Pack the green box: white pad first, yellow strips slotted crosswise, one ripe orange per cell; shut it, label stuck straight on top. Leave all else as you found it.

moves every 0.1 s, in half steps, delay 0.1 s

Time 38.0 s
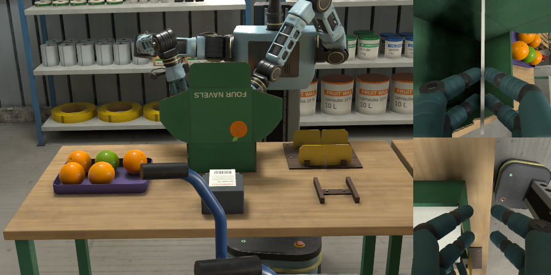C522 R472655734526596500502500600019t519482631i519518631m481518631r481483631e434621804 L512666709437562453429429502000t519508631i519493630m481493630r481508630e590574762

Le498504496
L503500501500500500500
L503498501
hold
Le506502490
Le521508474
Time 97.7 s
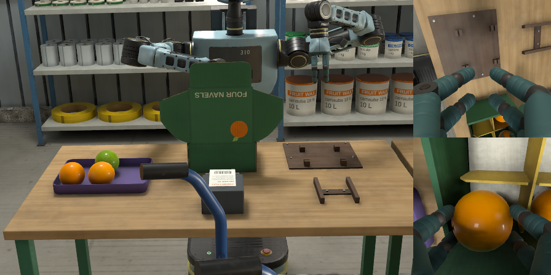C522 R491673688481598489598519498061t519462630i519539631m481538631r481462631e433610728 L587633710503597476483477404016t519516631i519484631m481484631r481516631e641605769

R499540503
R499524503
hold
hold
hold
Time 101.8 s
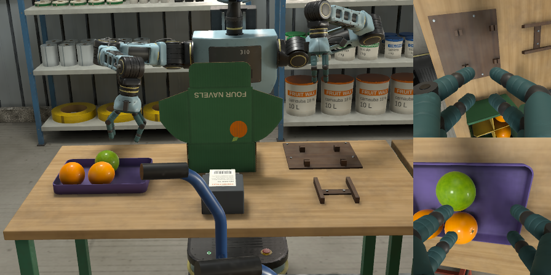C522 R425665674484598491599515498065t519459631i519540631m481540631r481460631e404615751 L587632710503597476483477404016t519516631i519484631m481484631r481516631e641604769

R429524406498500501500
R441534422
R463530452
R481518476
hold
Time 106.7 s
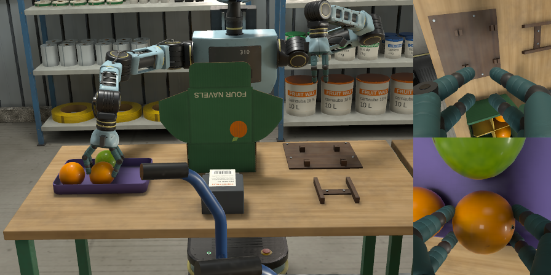C522 R410685654484598490599516498062t519462631i519540631m481539631r481463631e416623736 L587632710503597476483477404016t519516631i519484631m481484631r481516631e641604769

R502410504
R504384507
R512384521
R525400541e480460528
R542434571e459470547
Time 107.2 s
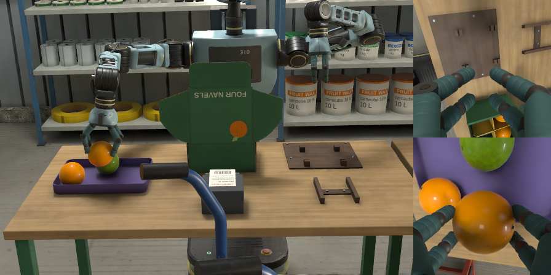C522 R411666656484598490599516498062t519462631i519540631m481539631r481463631e415617738 L587632710503597476483477404016t519516631i519484631m481484631r481516631e641604769

R560462598502502499500e447480564
R572482614
R579490619504502500500
R587492613
R596492604505500497500
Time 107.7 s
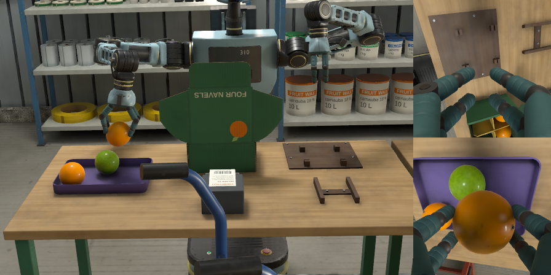C522 R424659676483598490599517497062t519462631i519540631m481539631r481463631e405613751 L587632710503597476483477404016t519516631i519484631m481484631r481516631e641605769

R604492591505500497500
R607490581e505486497
R615488570506500499500e519476479
R623488564e530472465
R630488558506502499500e541470453
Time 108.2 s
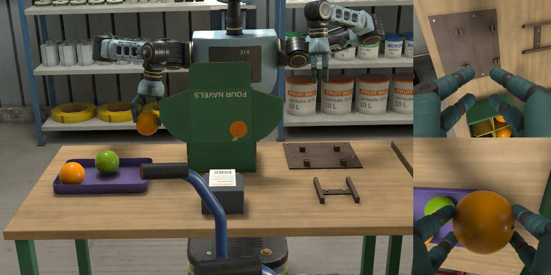C522 R446657693483598492599517497062t519462631i519540631m481539631r481463631e403612754 L587632710503597476483477404016t519516631i519484631m481484631r481516631e641604769

R632488555505502497500e551470446
R633488552505500497500e561468443
R633488552505500497500e569468441
R631490551506500499500e578468441
R624496548e580472445
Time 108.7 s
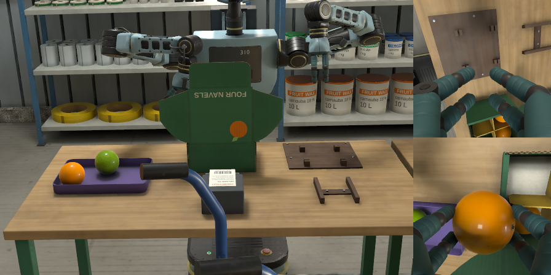C522 R474655704483599496599517497062t519462631i519540631m481539631r481463631e414605743 L587632710503597476483477404016t519516631i519484631m481484631r481516631e641604769

R601516541e569484454
R576536531504500498500
R544534521
R519522511
R505508506501500497500
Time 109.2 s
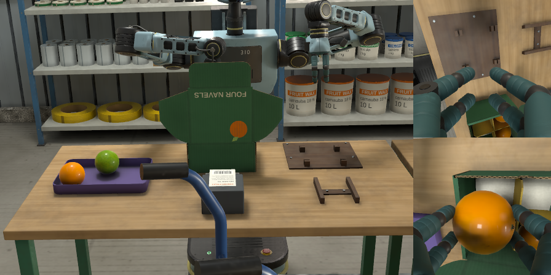C522 R492659710483599498599517498062t519462631i519540631m481539631r481463631e427602734 L587633710503597476483477404016t519516631i519484631m481484631r481516631e641604769

hold
hold
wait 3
R498500501
hold
hold
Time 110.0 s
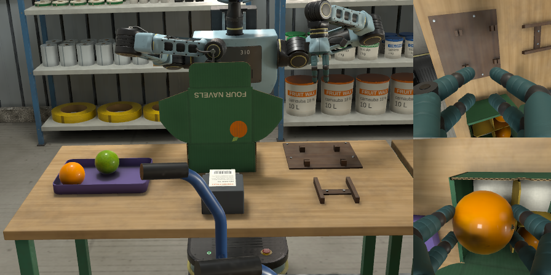C522 R492660711484599498599516498062t519462631i519540631m481539631r481463631e428603734 L587632710503597476483477404016t519516631i519484631m481484631r481516631e641605769

hold
R496522502
R495546503
R495564503i499480497m499480497r499518497
R497568504i499480497m499480497r499518497
R497568504i499480497m499480497r499518497e500524491
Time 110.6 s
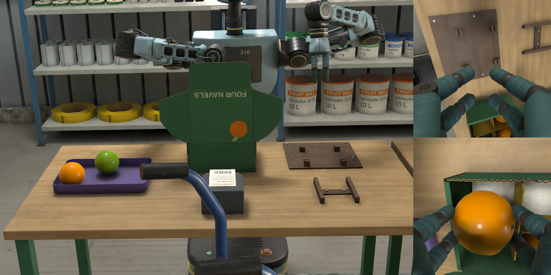C522 R491666711484599498599516498062t519462631i519540631m481539631r481463631e427605733 L587632710503597476483477404016t519516631i519484631m481484631r481516631e641605769

R499564503i499480497m499481497r499518497e502522490
R499554503i499480497m499481497r499518497e503520492
R499540503i499480497m499481497r499518497e504514494
R499522503t500512499i499480498m499481498r499518498e503508496
R499510503i499480497m499481497r499518497
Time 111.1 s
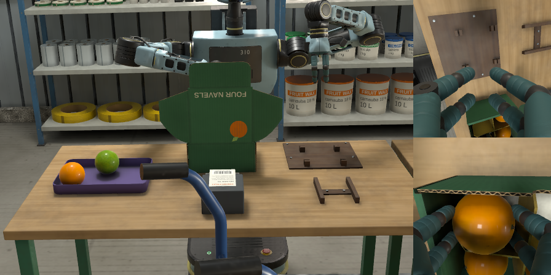C522 R491680711484599498599516498062t519462631i519540631m481539631r481463631e428610731 L587633710503597476483477404016t519516631i519484631m481484631r481516631e641605769

Ri499480497m499481497r499518497
Ri499480497m499481497r499518497
Ri499480497m499481497r499518497
Ri498480497m498481497r499518497
Rt500506499i499490499m499490499r499509499
Rt500501500i500501500m500501500r500501500
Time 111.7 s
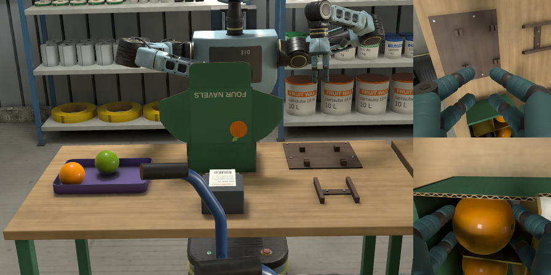C522 R492681711484599498599516498062t519462631i519540631m481539631r481463631e428611730 L587633710503597476483477404016t519516631i519484631m481484631r481516631e641605769

Rt500498500i500502500m500502500r500498500
Rt500498500i500501500m500501500r500498500
hold
Rt500498500i500498500m500499500
R496500502
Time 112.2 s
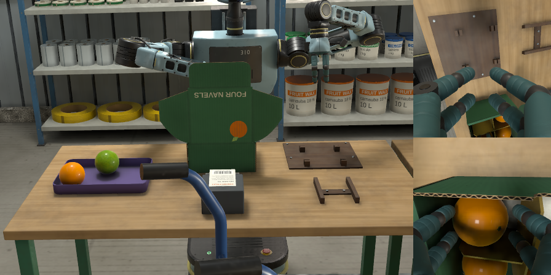C522 R492681711484599498599516498065t519461631i519543631m481542631r481461631e428611730 L587633710503597476483477404016t519516631i519484631m481484631r481516631e641605769

Rt500498500
Rt500497500r500498500
hold
hold
Rt500497500
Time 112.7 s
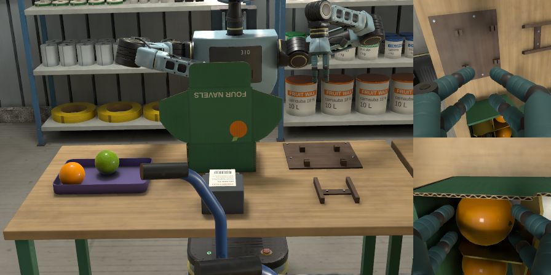C522 R491681711484599498599516497065t519460631i519541631m481541631r481460631e428611730 L588633710503597476483477404016t519516631i519484631m481484631r481516631e641605769

R500492500
R507466496500500500500
R521444483502500504500
R539436456504500512500
R552448438504500518500t500501500
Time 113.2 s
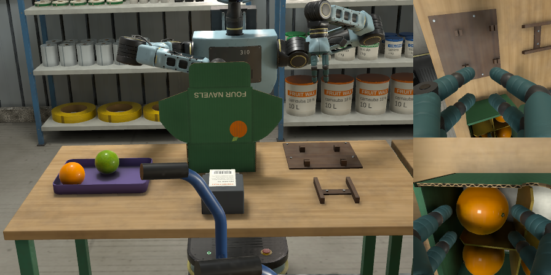C522 R493675709483598499598517498067t519458631i519541631m481541631r481459631e429609730 L587632710503597476483477404016t519516631i519484631m481484631r481516631e641605769

R547480441502500517500
R530510458502500513500
R511532477
R498538492
R491532500
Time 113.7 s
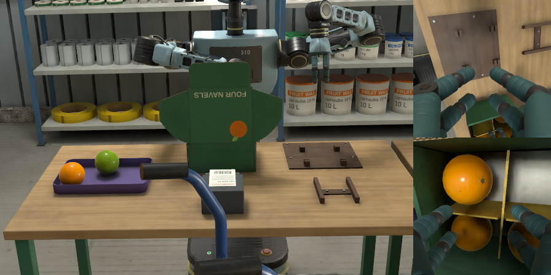C522 R500674699473596502596527498066t519459631i519541631m481541631r481459631e444608725 L588633710503597476483477404016t519516631i519484631m481484631r481516631e641605769

R486520503e494502501
R483510502
R483504502
R486500503
R490500503
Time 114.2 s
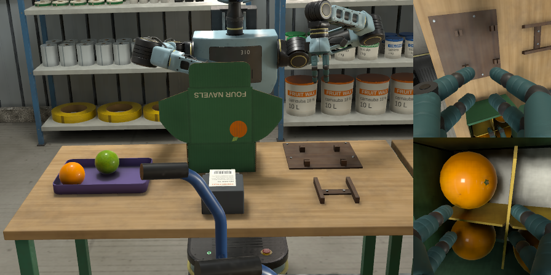C522 R498678699473596501596527498066t519459631i519541631m481541631r481459631e443609725 L587633710503597476483477404016t519516631i519484631m481484631r481516631e641605769

hold
R498496501
R505484502
R510468502
R510448502
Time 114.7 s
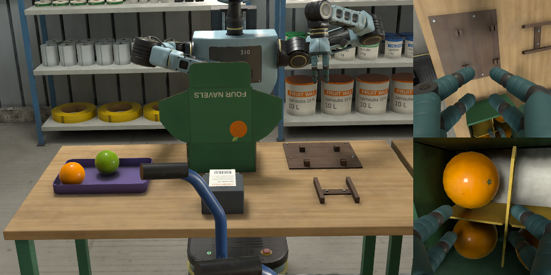C522 R498676699473596501596527498066t519459631i519541631m481541631r481459631e442609725 L587633710503597476483477404016t519516631i519484631m481484631r481516631e641605769

R510440502
R505456502
hold
hold
hold
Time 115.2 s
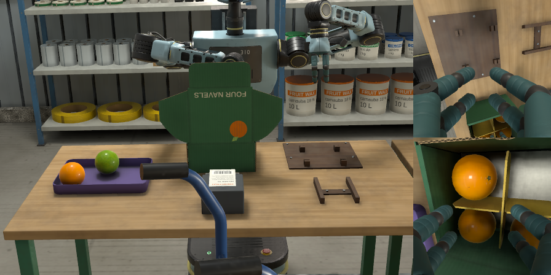C522 R499668699473596501596527498066t519459631i519541631m481541631r481459631e443606726 L587633710503597476483477404016t519516631i519484631m481484631r481516631e641605769

R454484507496500497500t500498500i500502500m500502500r500497500
R410468511491498496500t500495500i500505500m500505500r500495500e409484541
R369460510487498491500r500495500e370486567
R352462502487498491500e364498581
R356472494488498490500e378512583
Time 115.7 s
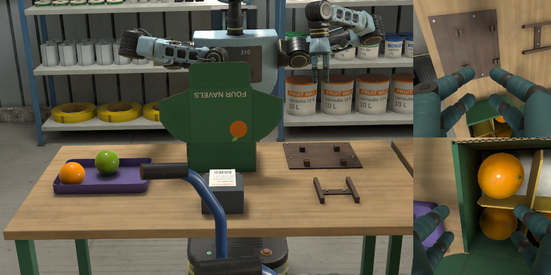C522 R485663699477597496597523498075t519454631i519545631m481545631r481455631e431604731 L587633710503597476483477404016t519516631i519484631m481484631r481516631e641605769

R369482485489500492500
R378490476490500494500
R377492468488500495500
R370496464487498493500
R367498461487498493500
